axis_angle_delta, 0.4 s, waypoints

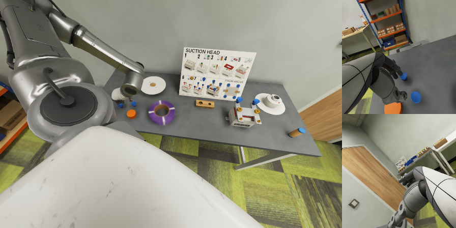R 378 -477 326, 94 30 -17, 31 -95 7, 104, tips 9 -10 133, 25 112 135, 7 113 135, -11 113 131. L 292 536 94, 23 19 -95, 63 -77 -1, 44, tips 14 -21 134, 26 -81 135, 7 -81 136, -11 -43 71. Base. Head 38 57. Camera 108 44 620, 43 34 -84, 62 -79 0

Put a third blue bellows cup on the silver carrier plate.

right position: 0.0 0.0 0.0; rotation: -0.58 0.29 -0.76 0.1
left position: -3.1 5.1 -2.4; rotation: -0.08 -0.03 1.00 7.0; gripper: 4.4; thumb: 0.0 0.0 0.0; index: 0.0 0.0 0.0; middle: 0.0 0.0 0.0; ring: 0.0 0.0 0.0
base: 0.0 0.0 0.0
head: -0.1 0.0
